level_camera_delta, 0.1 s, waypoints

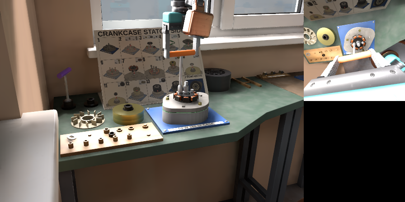R 91 174 859, 0 100 0, 92 0 38, 89. Base. Camera 396, 0 36 93, 100 1 0

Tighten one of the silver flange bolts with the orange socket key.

R500506500500500500490 B500500500
